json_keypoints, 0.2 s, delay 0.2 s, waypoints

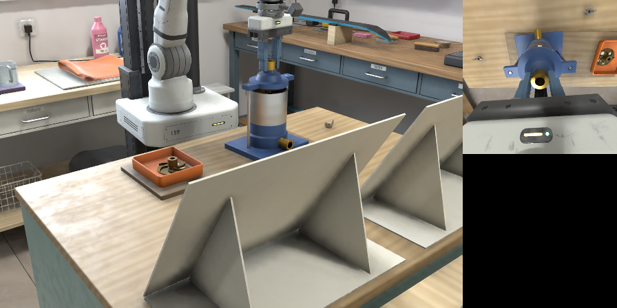R 510 69 236, -1 0 -100, 18 -98 0, 32. Camera 1540 -668 532, -79 48 -39, 52 85 0
{"arm": {"points": [510.4, 69.5, 355.9, 505.2, 94.8, 235.9, 514.3, 43.9, 235.9]}}

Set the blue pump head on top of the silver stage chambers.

{"arm": {"points": [510.4, 69.5, 347.9, 506.3, 88.8, 227.9, 513.2, 50.0, 227.9]}}
